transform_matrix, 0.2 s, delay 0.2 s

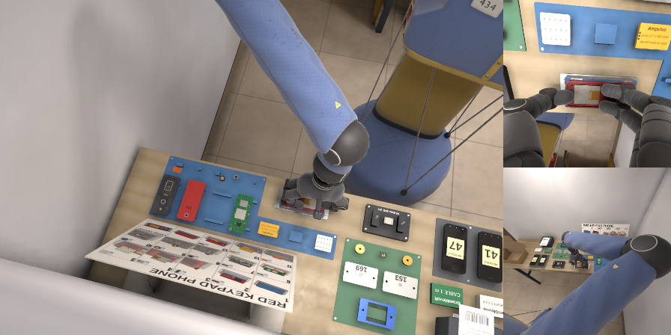R 675 -229 28, 2 -3 -100, 22 -97 3, 42, tips 0 -33 159, 15 31 160, -15 31 160. Base. Camera 1007 -214 1012, -33 -20 -92, -46 89 -3
matrix: 0.975 0.221 0.017 0.675 0.222 -0.975 -0.026 -0.229 0.011 0.029 -1.000 0.028; gripper: 0.042; thumb: 0.000 -0.033 0.159; index: 0.015 0.031 0.160; middle: -0.015 0.031 0.160
base: 0.000 0.000 0.000

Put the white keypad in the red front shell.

matrix: 0.971 0.219 0.091 0.690 0.222 -0.975 -0.021 -0.215 0.085 0.041 -0.996 0.050; gripper: 0.040; thumb: 0.000 -0.032 0.159
